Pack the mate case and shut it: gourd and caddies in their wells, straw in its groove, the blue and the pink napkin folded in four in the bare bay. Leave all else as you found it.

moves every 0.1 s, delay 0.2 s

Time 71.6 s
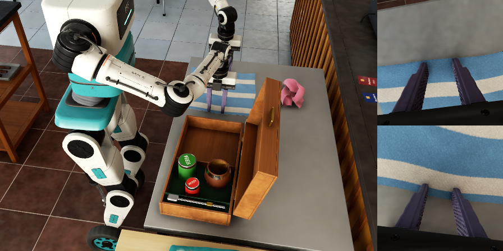C544 R530743524500600500599500484041e494673459 L540743588500600500599500483042e497637636

R499504500500500500500 L500503501500500500490
L500503501500500500490
L500503501500500500490
hold
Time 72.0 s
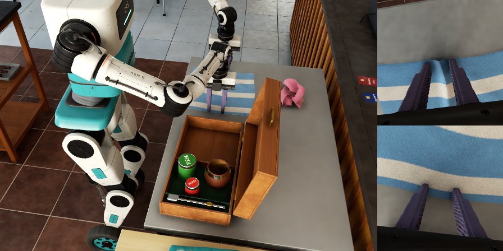C544 R530743524500600500599500484041e494673459 L540743588500600500599500484032e497637636

R500504500500500500490
R500504500500500500490 L499503501500500501490
R500504499500500500490 L499503501500500501490
R500504499500500500490 L500503501500500500490
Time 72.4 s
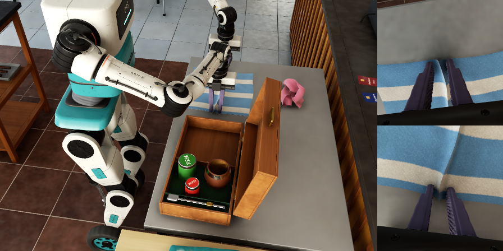C544 R530743525500600500599500484022e494673459 L540743588500600500599500484022e497637636

R500504499500500500494
R500504499500500500494 L499503501500500500493
L499503501500500501494
R501504499499501500495 L499503501500500501495
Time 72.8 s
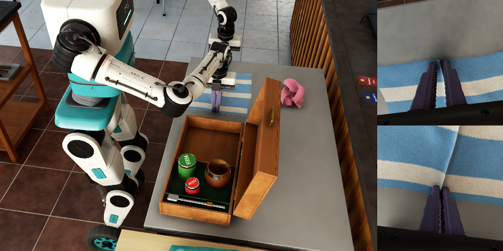C544 R530743525500600500599500484003e494673458 L540743588500600500599500484013e497637636

hold
hold
R501487499 L499487501
R501469499 L499469501
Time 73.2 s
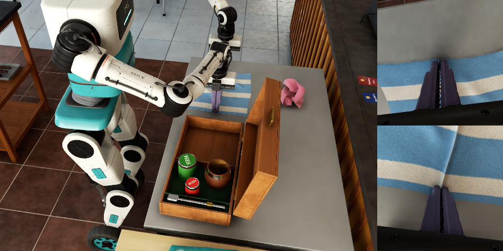C544 R530743525500600500599500484002e494673459 L541743588500600500599500484003e497637636

R500454500500500500500e509478495 L500454500e492477509
R499449499e510474497 L500449500e491475507
R501447498 L501447499
R504449497 L504449498
